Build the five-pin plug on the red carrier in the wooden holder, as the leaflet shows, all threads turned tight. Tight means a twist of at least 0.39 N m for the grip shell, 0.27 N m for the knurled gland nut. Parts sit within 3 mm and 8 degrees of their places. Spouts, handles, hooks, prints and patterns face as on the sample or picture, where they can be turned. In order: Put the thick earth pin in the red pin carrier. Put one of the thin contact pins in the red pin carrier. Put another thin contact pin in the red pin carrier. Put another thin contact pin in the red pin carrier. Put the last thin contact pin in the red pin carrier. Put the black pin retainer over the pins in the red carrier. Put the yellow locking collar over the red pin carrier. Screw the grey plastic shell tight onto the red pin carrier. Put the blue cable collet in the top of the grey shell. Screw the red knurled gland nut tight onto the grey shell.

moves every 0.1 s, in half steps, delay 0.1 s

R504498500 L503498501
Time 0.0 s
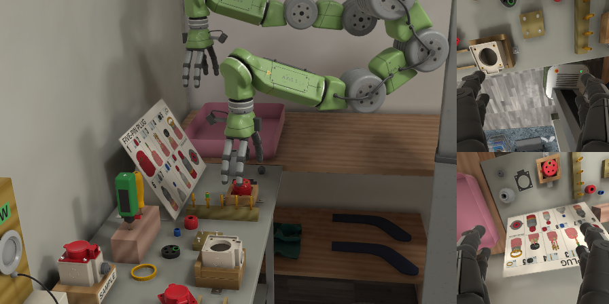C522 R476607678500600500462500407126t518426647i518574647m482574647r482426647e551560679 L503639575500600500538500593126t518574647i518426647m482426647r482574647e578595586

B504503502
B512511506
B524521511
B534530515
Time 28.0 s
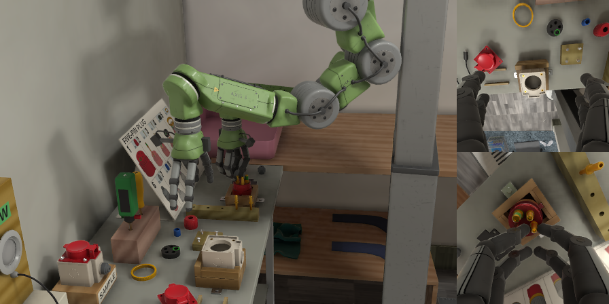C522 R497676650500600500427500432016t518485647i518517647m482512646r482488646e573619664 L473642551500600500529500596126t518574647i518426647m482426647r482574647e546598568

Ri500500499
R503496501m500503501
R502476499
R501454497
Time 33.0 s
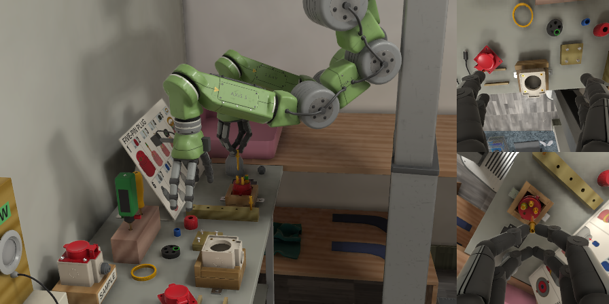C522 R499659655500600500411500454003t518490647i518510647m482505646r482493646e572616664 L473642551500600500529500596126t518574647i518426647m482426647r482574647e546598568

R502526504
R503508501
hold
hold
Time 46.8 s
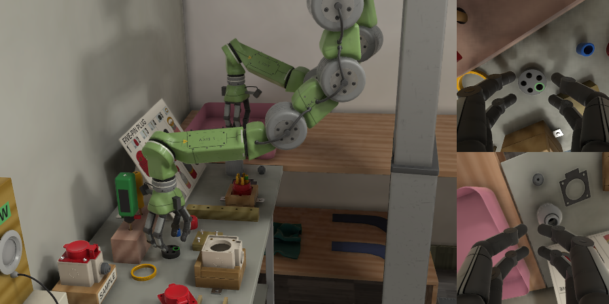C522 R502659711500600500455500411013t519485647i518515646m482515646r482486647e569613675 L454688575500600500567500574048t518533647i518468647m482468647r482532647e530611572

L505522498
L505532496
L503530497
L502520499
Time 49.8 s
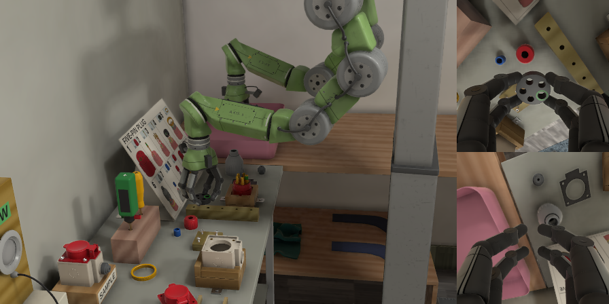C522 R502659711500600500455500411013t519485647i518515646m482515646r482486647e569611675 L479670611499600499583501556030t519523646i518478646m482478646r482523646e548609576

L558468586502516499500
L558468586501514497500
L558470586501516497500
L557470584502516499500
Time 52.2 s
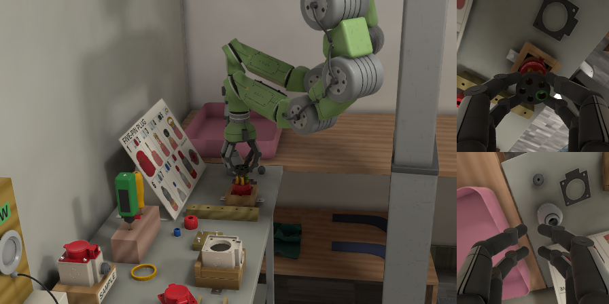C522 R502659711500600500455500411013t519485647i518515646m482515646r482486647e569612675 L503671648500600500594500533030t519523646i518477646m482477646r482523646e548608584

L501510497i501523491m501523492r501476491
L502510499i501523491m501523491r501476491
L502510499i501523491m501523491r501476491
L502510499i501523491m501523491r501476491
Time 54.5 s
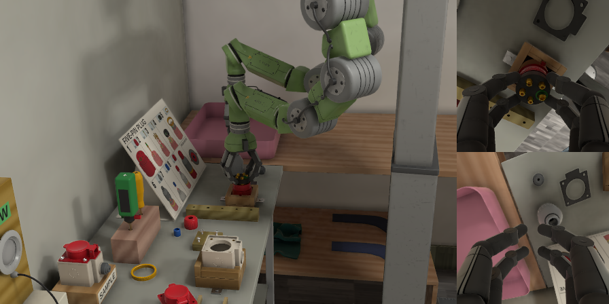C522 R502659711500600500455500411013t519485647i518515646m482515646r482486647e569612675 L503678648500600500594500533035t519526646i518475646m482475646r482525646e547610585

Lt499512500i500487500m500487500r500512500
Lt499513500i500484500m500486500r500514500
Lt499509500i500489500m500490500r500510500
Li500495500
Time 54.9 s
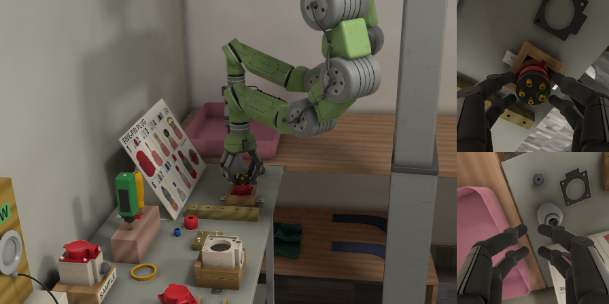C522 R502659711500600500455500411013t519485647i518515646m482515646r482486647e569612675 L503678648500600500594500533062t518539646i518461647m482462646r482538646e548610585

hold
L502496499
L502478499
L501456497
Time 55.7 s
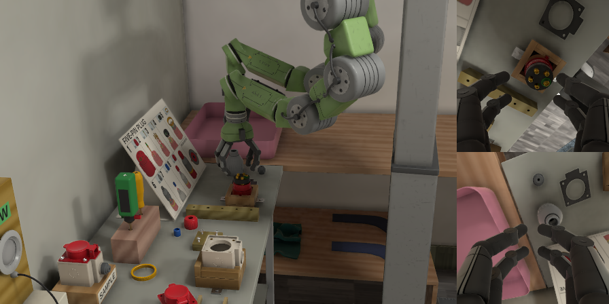C522 R503659711500600500455500411013t519485647i518515646m482515646r482486647e569612675 L496668643500600500592500538063t518540646i518460647m482461646r482539646e547607584

L424490438500482500500
L422490432500480500500
L427490425498480501500e481502491
L433490418499480503500e484504488
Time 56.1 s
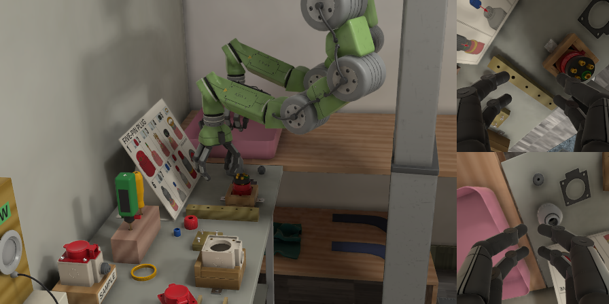C522 R502659711500600500455500411013t519485647i518515646m482515646r482486647e569612675 L480666628501600501586499551063t518540646i518460647m482461646r482539646e542607582

L441490412499480503500e485500487
R502498499 L446490408498478501500e485498485
L450490406498478501500e485498485
L451490406498480501500e483498486
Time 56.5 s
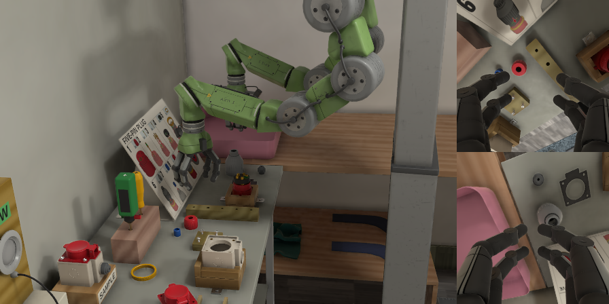C522 R502659711500600500455500411013t519485647i518515646m482515646r482486647e569612675 L468664608501600501577499564063t518540646i518460647m482461646r482539646e539607579

L453490405498480501500e480496485
L453490405498480501500e476496485
L453490405499480503500e471496484
Re498498501 L453490405498480501500e466496482
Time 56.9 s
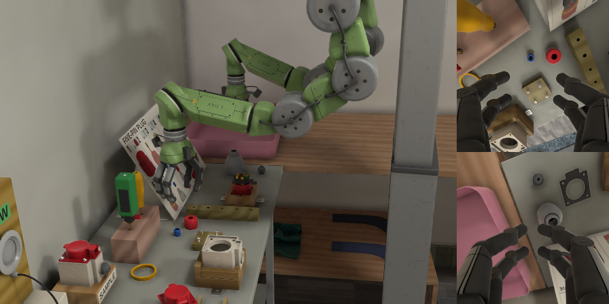C522 R502659711500600500455500411013t519485647i518515646m482515646r482486647e568613675 L457662588500600501566499575063t518540646i518460647m482461646r482539646e534606576

L453490405498478501500
L453490405498478501500
L453490405498480501500
L454488407498480501500
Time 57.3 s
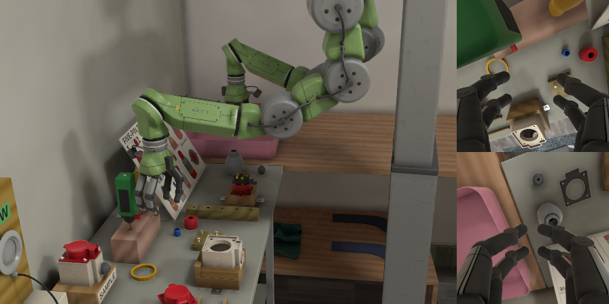C522 R502659711500600500455500411013t519485647i518515646m482515646r482486647e569612675 L447660567501600501554499584063t518540646i518460647m482461646r482539646e525603571

L457490414499482503500
L462496425499484503500
L476516445498488501500
L485538467498492501500
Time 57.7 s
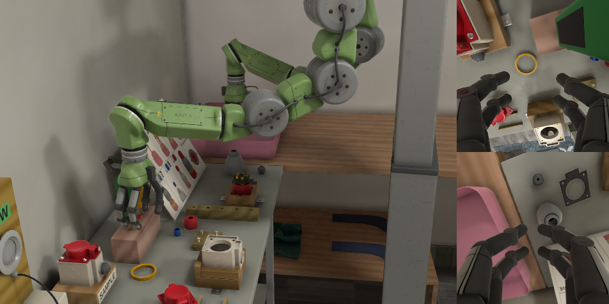C522 R502659711500600500455500411013t519485647i518515646m482515646r482486647e569612675 L439662553501600501544499590063t518540646i518460647m482461646r482539646e516600565

L494568487
L499588498
L503590501
L503576501
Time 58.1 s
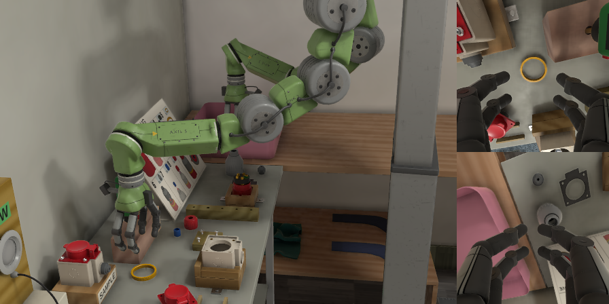C522 R502659711500600500455500411013t519485647i518515646m482515646r482486647e569612675 L439678552501600500544499590063t518540646i518460647m482461646r482539646e514604564

L503560501
L503544503
L503524503
hold
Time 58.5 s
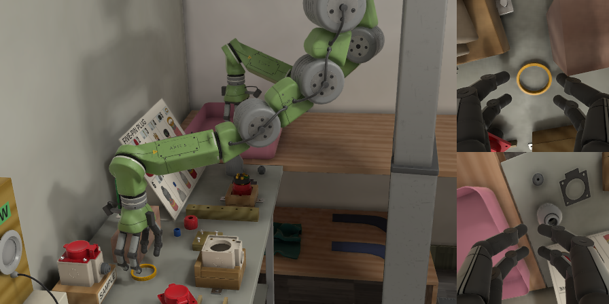C522 R502659711500600500455500411013t519485647i518515646m482515646r482486647e569612675 L439688552500600500544500590063t518540646i518460647m482461646r482539646e512606564

L503500501
hold
L503500501
L503512501
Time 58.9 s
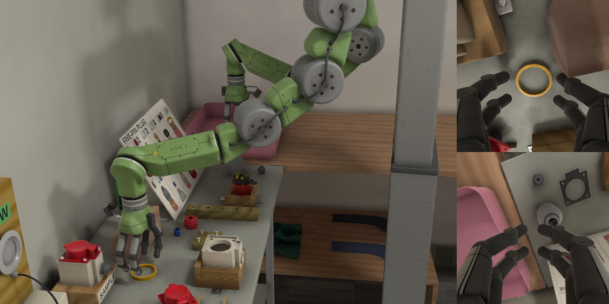C522 R502659711500600500455500411013t519485647i518515646m482515646r482486647e569612675 L439688552500600500544500590063t518540646i518460647m482461646r482539646e513606564

L505528502
L507532501
L504526500
L502514499
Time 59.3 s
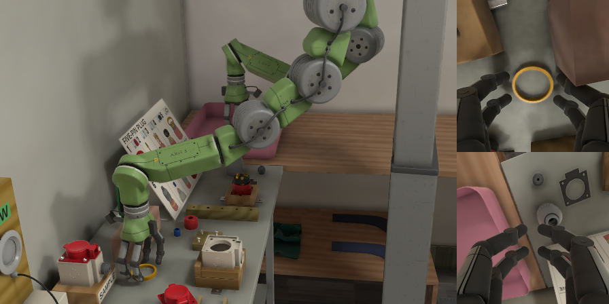C522 R502659711500600500455500411013t519485647i518515646m482515646r482486647e569612675 L439694552500600500544500590063t518540646i518460647m482461646r482539646e512607564

L503504501
hold
Li500501500
Lt500498500i500502500m500502500r500498500
Lt500495500i500505500m500505500r500495500
hold
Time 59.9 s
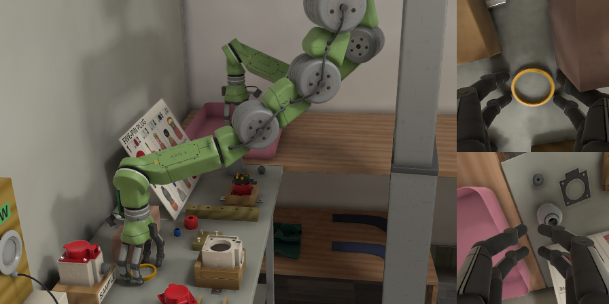C522 R502659711500600500455500411013t519485647i518515646m482515646r482486647e569612675 L439695552500600500544500590061t518538646i518461646m482462646r482538646e512607564

Lt500495500i500505500m500505500r500495500
Lt500495500i500505500m500505500r500495500
Li500505500m500505500r500495500
Lt500501500i500505500m500500501r500495500
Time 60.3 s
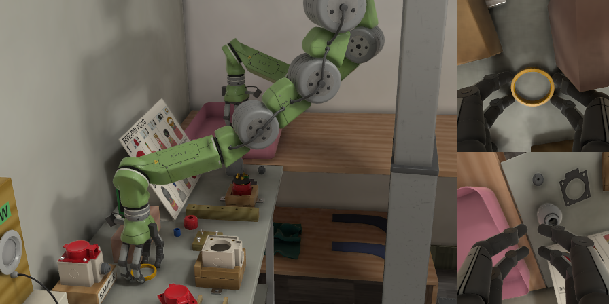C522 R502659711500600500455500411013t519485647i518515646m482515646r482486647e569612675 L439695552500600500544500590051t518533646i518466647m482466646r482533646e512607564

Lt500501500i500501500r500499500
Lt500495499i500507499m500508499r500493499
Lt500488498i500515497m500516497r500485497
L502498499t500484496i500521494m500522494r500479494
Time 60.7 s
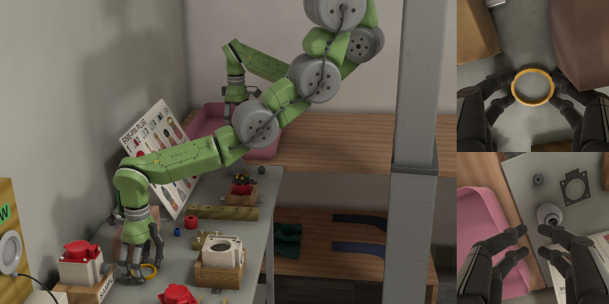C522 R502659711500600500455500411013t519485647i518515646m482515646r482486647e569612675 L439695552500600500544500590048t518532646i518468646m482467647r482531646e511607564

L502480499t500486497
L502458499i500520495
L503432501
L503416501
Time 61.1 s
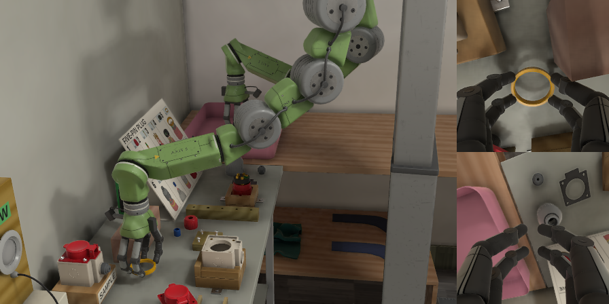C522 R502659711500600500455500411013t519485647i518515646m482515646r482486647e569612675 L439684552500600500544500590047t518531646i518468646m482468646r482531646e514606564

L501402502e510486502
L502396504e505484502
L508406518
L515424535
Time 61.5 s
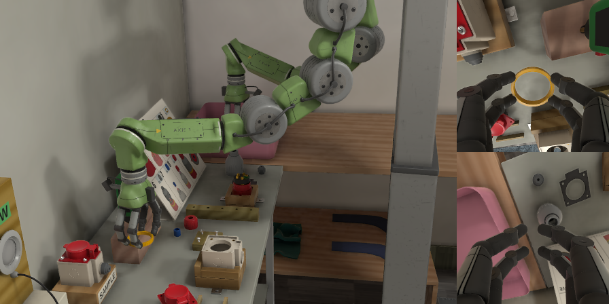C522 R502659711500600500455500411013t519485647i518515646m482515646r482486647e569612675 L440665555499600500544500590047t518531646i518468646m482468646r482531646e517603565

L529452559501502497500
L538474581502504499500
L542490595500506500500
L544498599
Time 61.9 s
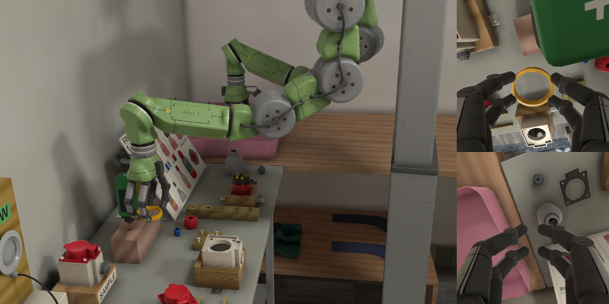C522 R502659711500600500455500411013t519485647i518515646m482515646r482486647e569612675 L448660572499600500546501589047t518531646i518468646m482468646r482531646e525603571

L547504600501504497500
L547504600502506499500
L546504598502506499500e529508522
L549504596502504499500e527508521
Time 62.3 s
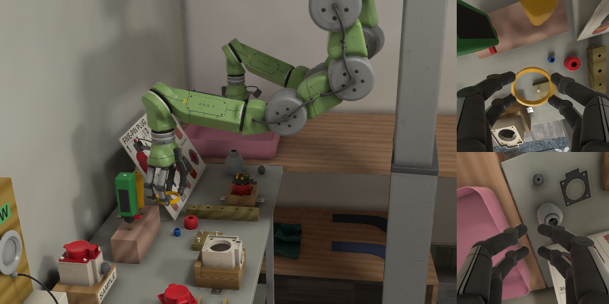C522 R502659711500600500455500411013t519485647i518515646m482515646r482486647e569612675 L456660590499600500549501587047t518531646i518468646m482468646r482531646e533604576

L555504594502504499500e527504516
L558502590502504499500e528502514
L563502588502504499500
L566504584502506499500
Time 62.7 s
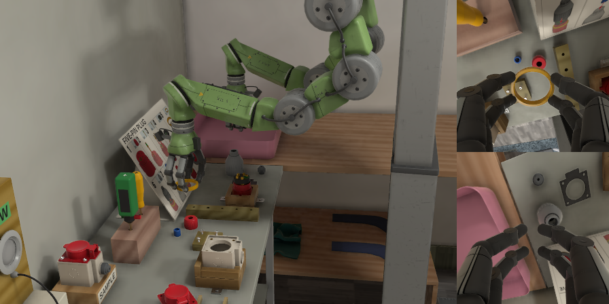C522 R502659711500600500455500411013t519485647i518515646m482515646r482486647e569612675 L470661612499600500552501585047t518531646i518468646m482468646r482531646e539605579

L571502580
L573502579502504499500
L574504577502504499500
L575504576501506497500
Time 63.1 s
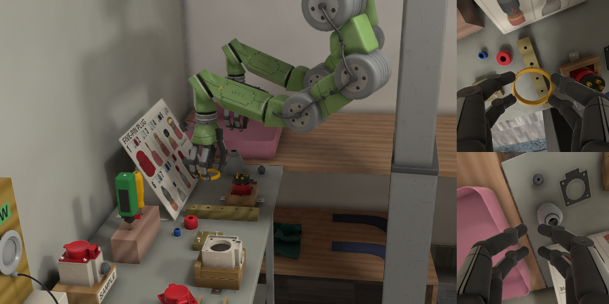C522 R502659711500600500455500411013t519485647i518515646m482515646r482486647e569612675 L484662627499600500555501584047t518531646i518468646m482468646r482531646e545604580

L576504578
L574504577502504499500e509502516
L564514566502504499500e507508515
L551526552502504499500
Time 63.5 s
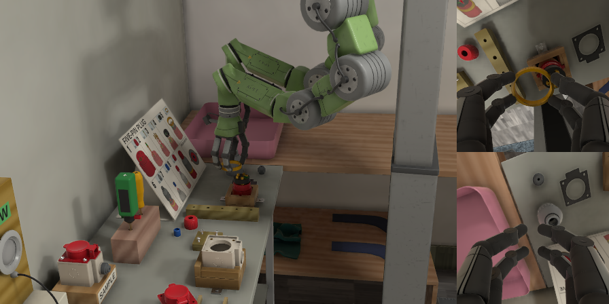C522 R502659711500600500455500411013t519485647i518515646m482515646r482486647e568612675 L500665645499600499558501582047t518531646i518468646m482468646r482531646e547605583

L532538532
L515542515
L506530504
hold
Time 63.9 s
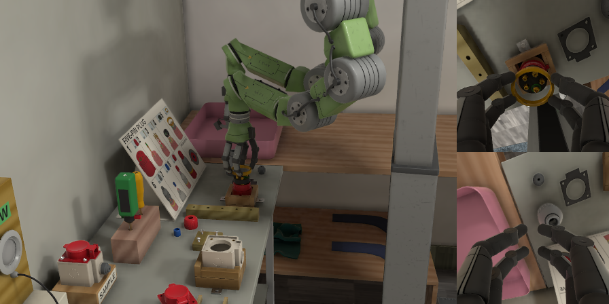C522 R502659711500600500455500411013t519485647i518515646m482515646r482486647e568612675 L503672648500600500558500581047t518531646i518468646m482468646r482531646e547607585

hold
hold
hold
hold
L501504497
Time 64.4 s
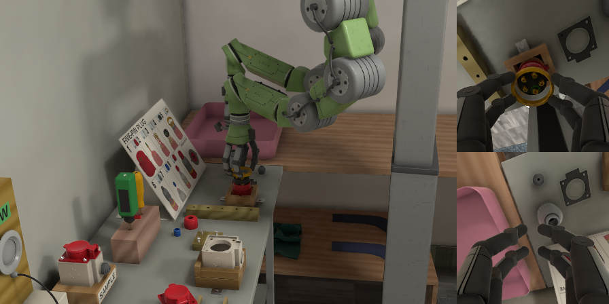C522 R502659711500600500455500411013t519485647i518515646m482515646r482486647e569612675 L503672648500600500558500581047t518531646i518468646m482468646r482531646e548607585

L501508497
L501508497
L501508497
L501510497
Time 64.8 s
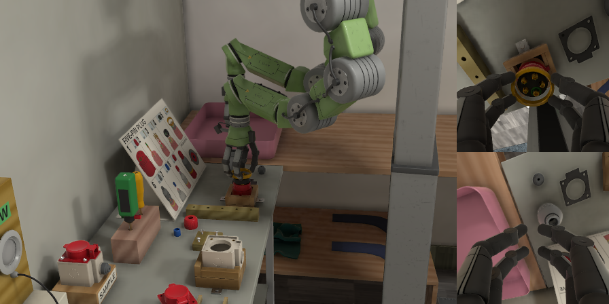C522 R502659711500600500455500411013t519485647i518515646m482515646r482486647e568612675 L503674648500600500558500581047t518531646i518468646m482468646r482531646e548607585

L501510497
L504510498
L504510498
L501510497
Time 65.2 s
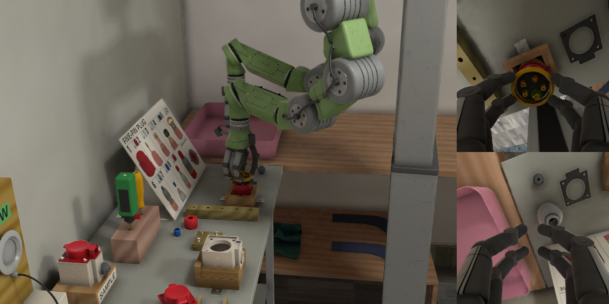C522 R502659711500600500455500411013t519485647i518515646m482515646r482486647e568612675 L503676648500600500558500581047t518531646i518468646m482468646r482531646e548608585

L501510497
L502508499
L502508499
L502510499
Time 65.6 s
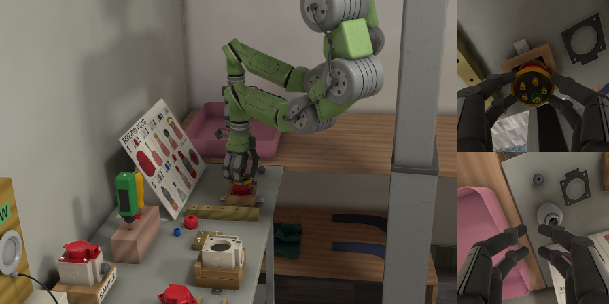C522 R502659711500600500455500411013t519485647i518515646m482515646r482486647e568612675 L503678648500600500558500581047t518531646i518468646m482468646r482531646e547608585

L501510497
L501508497
L502508499
L502510499
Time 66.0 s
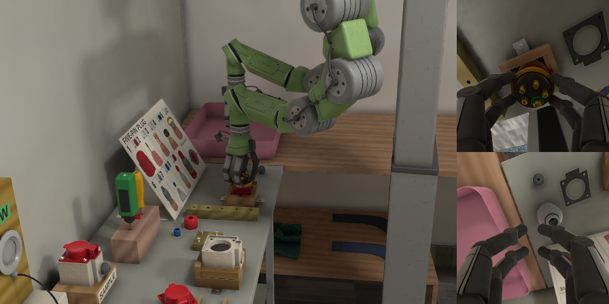C522 R502659711500600500455500411013t519485647i518515646m482515646r482486647e568612675 L503681648500600500558500581047t518531646i518468646m482468646r482531646e547609585

L501510497
L501510497
L502510499
L502510499
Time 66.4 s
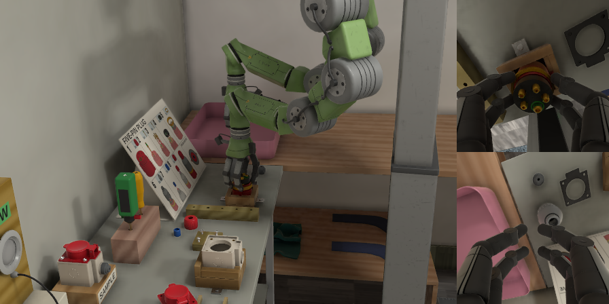C522 R502659711500600500455500411013t519485647i518515646m482515646r482486647e568612675 L503683648500600500558500581047t518531646i518468646m482468646r482531646e547610585

L502508499
L501506497
hold
hold
L502500499
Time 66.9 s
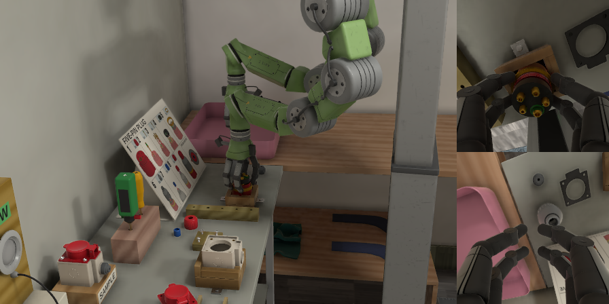C522 R502659711500600500455500411013t519485647i518515646m482515646r482486647e568612675 L503684648500600500558500581047t518531646i518468646m482468646r482531646e547610585

hold
hold
L501500497
L502498499
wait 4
Lt500492498i501511498m501511498r501489498
L501500497t500499500i500501500m500501500r500499500
Lt500501500i500499500m500499500r500501500
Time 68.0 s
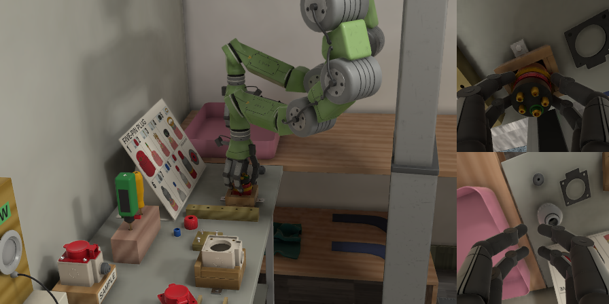C522 R502659711500600500455500411013t519485647i518515646m482515646r482486647e568612675 L503684648500600500558500581051t518533646i518466646m482466646r482533646e547610585

Lt500502500i500499500m500499500r500501500
Lt500502500i500498500m500498500r500502500
Lt500502500i500498500m500498500r500502500
Lt500506500i500494500m500494500r500507500
Lt500505500m500495500r500506500
Li500496500
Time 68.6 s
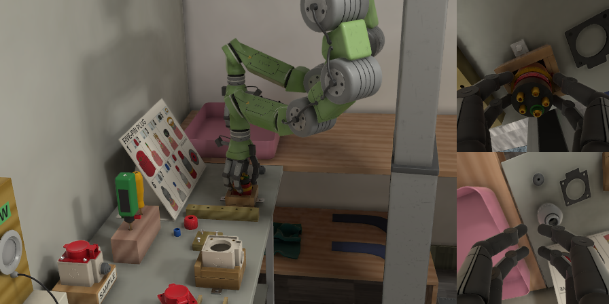C522 R502659711500600500455500411013t519485647i518515646m482515646r482486647e568612675 L503684648500600500558500581058t518537646i518463646m482463646r482537646e547610585

hold
hold
hold
R499504492500490500500t500495500i500505500m500505500r500494500 L501476497
R494512483500480500500t500489500i500511500m500511500r500489500 L500454496
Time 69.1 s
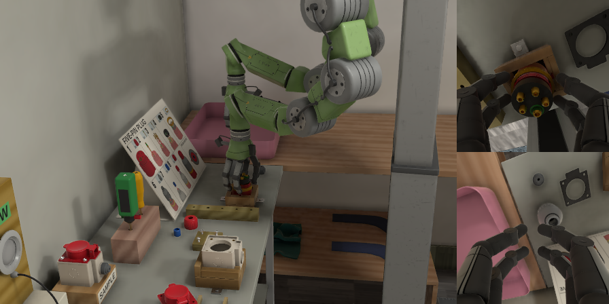C522 R502659711500600500457500410014t519485647i518515646m482515646r482485647e568612675 L503682648500600500558500581062t518539646i518461646m482461646r482539646e547609585

R492518477500470500500t500485500i500516500m500516500r500484500 L500434496
R490520474500464500500t500483500i500518500m500518500r500482500 L497424493
R490522472500462500500t500485500i500516500m500516500r500483500 L487434482
R490522472501462502500 L475452468
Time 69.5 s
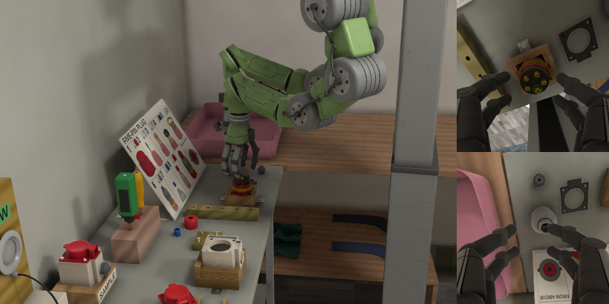C522 R500664705501600500484500401056t519464647i518536646m482536646r482464647e568613674 L501667645499600501558500581062t518539646i518461646m482461646r482539646e548605583

R491520475501464502500 L458474449
R494518476500470500500 L444492433
R495520485500478500500 L438500425
R498520490500488500500 L436502421
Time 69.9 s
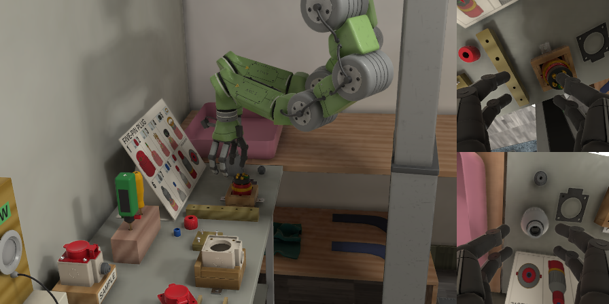C522 R498668701501600500503500400062t519461647i518539646m482539646r482461647e569614673 L491665633500600501558499581062t518539646i518461646m482461646r482539646e547605580

R500512496501496502500 L436502421
L435502422e482510495
Re500504500 L436502421e477512497
R502498499500500500500 L436502421
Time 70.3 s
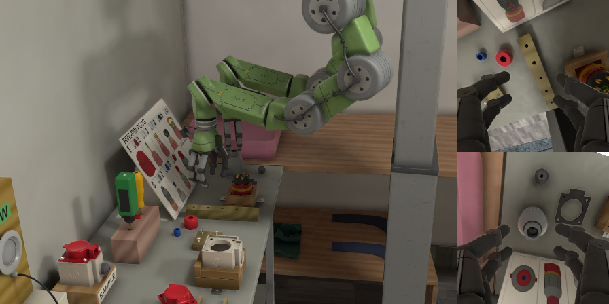C522 R498670701500600500505500400062t519461647i518539646m482539646r482461647e569616672 L477666617500600501558499581062t518539646i518461646m482461646r482539646e544606579

L436500426
L442504429
L453502444
L469500461
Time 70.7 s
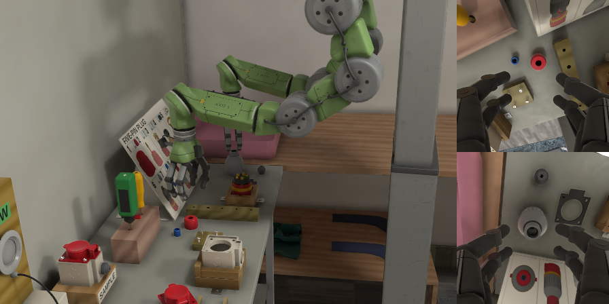C522 R498670701500600500505500400062t519461647i518539646m482539646r482461647e569615672 L463666601500600501558499581062t518539646i518461646m482461646r482539646e537606578

L485498481
hold
hold
L503498501
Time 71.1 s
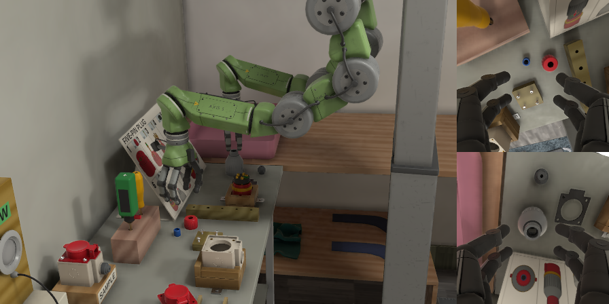C522 R498670701500600500505500400062t519461647i518539646m482539646r482461647e569615672 L462666599500600500558500581062t518539646i518461646m482461646r482539646e536606577

hold
hold
R502518499
R503538501
R504548500
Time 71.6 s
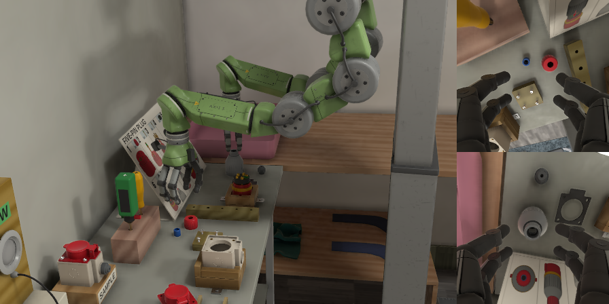C522 R498673701500600500505500400062t519461647i518539646m482539646r482461647e569616672 L462666599500600500558500581062t518539646i518461646m482461646r482539646e536606577

R503546501
R502546499
R502544499
R502538499
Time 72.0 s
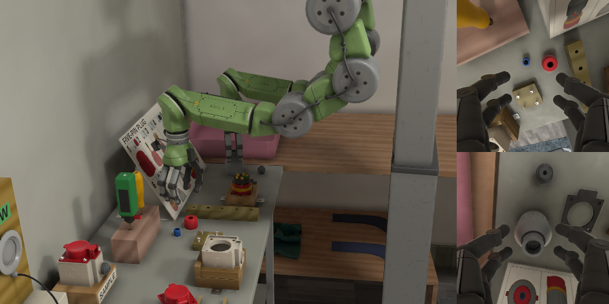C522 R498684701500600500505500400062t519461647i518539646m482539646r482461647e569618672 L462666600500600500558500581062t518539646i518461646m482461646r482539646e536606577

R502530499
R502516499
hold
hold
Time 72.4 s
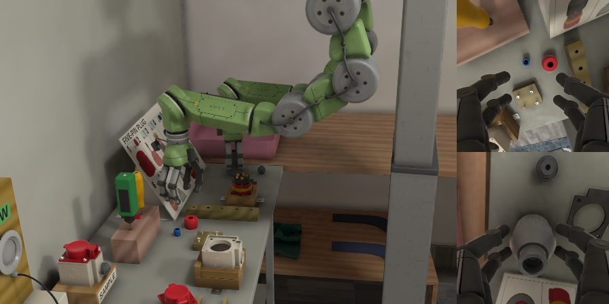C522 R498689701500600500505500400062t519461647i518539646m482539646r482461647e569619672 L462666600500600500558500581062t518539646i518461646m482461646r482539646e536606577

hold
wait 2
Rt500506500i500494500m500494500r500506500
Rt500511500i500489500m500489500r500511500
Rt500505499i500493499m500493499r500508499
